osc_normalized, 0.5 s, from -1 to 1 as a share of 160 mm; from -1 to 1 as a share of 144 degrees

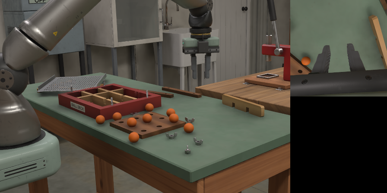R 655 -59 113, -1 0 -100, 84 -55 -1, 30. Base. Camera -275 -988 369, 58 78 -24, 79 -61 -5

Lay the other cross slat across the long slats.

[0.375, -0.572, 0.027, 0.001, -0.001, 0.121, 0.45, 0.000, 0.000, 0.000]
